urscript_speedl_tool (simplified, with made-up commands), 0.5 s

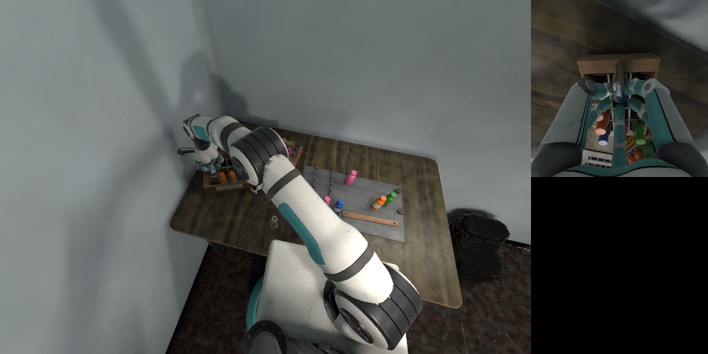R -243 809 545, 0 100 0, 73 0 68, 27, tips 0 -21 146, 20 -7 146, 13 18 146, -12 17 146, -20 -7 147. Base. Camera 923, 0 86 52, 100 0 0

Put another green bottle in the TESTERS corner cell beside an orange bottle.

speedl(in_tool([-0.133, 0.102, -0.089, 0.00, 0.00, 0.00]), a=5)
rq_move(211)
set_thumb([0.000, 0.000, 0.000])
set_index([0.000, 0.000, 0.000])
set_middle([0.000, 0.000, 0.003])
set_ring([0.000, 0.000, 0.000])
set_little([0.000, 0.000, 0.000])
set_base([0.000, 0.000, 0.000])
